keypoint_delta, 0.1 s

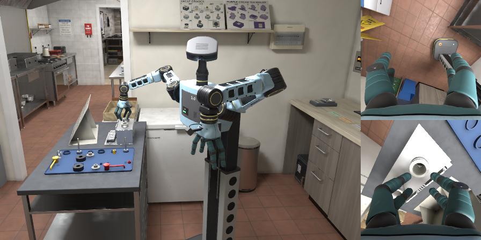R -400 638 1999, -11 99 9, -69 -1 -73, 36, tips 19 -26 131, 19 26 131, -19 26 131, -19 -26 131. L 100 452 961, 0 100 0, -50 0 87, 112, tips 19 66 131, 19 -66 131, -19 -66 131, -19 66 131. Base. Camera 820, 0 31 95, 100 -1 0

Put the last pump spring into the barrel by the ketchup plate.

R500499499497501496503501503t500500500i500501500m500499500r500500500 L500501499500499499500499499 B498495511
